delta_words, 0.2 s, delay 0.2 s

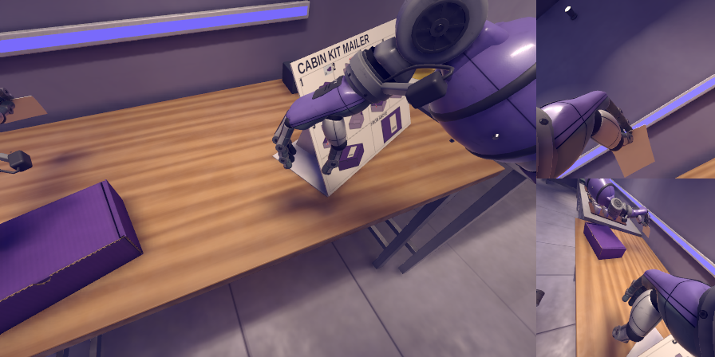R 64 270 265, 2 99 -10, -95 5 32, 47, tips 15 15 124, 21 78 125, 4 77 125, -12 79 122. L -491 232 391, -30 50 81, 21 87 -45, 0, tips 15 -40 124, 21 -52 125, 4 -51 125, -13 -48 121. Base. Head 0 49. Camera 447, 0 76 65, 100 0 0

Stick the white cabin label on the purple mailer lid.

R away 1 tipaway 0 close 1t499500500i499500500m500500500r500500500 L away 1 tipaway 0t501495498i500505498m500505497r500501500 B446509603 E500500
